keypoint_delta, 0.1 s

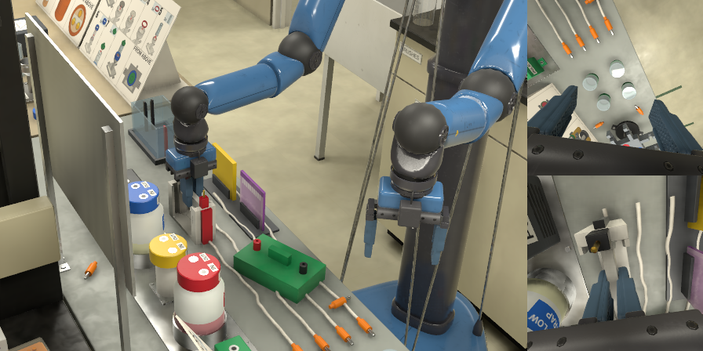R -124 1010 1456, 0 100 0, 85 0 52, 12. L 242 816 1043, 0 100 0, 99 0 -14, 94. Base. Camera 1085, 1 55 84, 100 -3 0

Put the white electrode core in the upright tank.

R500496501505499503495499497 L500500500
